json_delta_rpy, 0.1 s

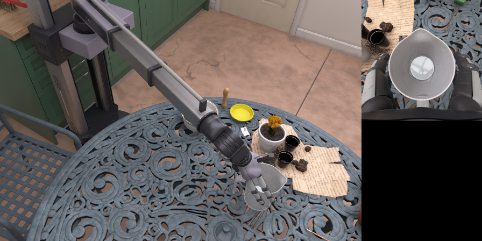R 1113 -299 844, 54 28 -79, 46 -89 0, 126, tips 18 -74 147, 18 74 147, -18 74 146, -18 -74 146. Camera 1161 -953 1803, -34 57 -75, 85 53 2

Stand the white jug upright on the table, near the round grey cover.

{"arm": {"position": {"x": -0.7, "y": -0.1, "z": 9.6}}}
